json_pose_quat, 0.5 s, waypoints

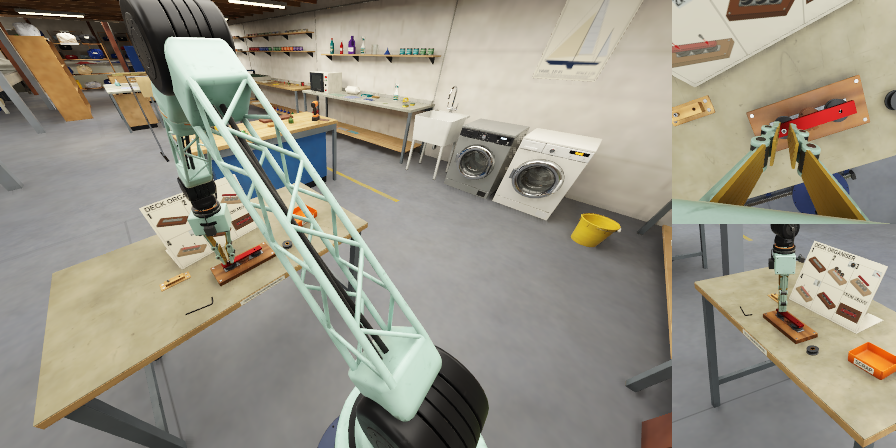R 840 50 79, 0 0 -100, -45 -89 0, 17. Base. Camera 44 152 769, 59 -53 -61, -67 -74 0
{"arm": {"position": [0.840, 0.050, 0.079], "rotation": [0.002, -0.973, 0.230, 0.002], "gripper": 0.017}, "base": [0.000, 0.000, 0.000]}

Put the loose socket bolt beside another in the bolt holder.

{"arm": {"rotation": [0.002, -0.865, 0.501, 0.001]}}
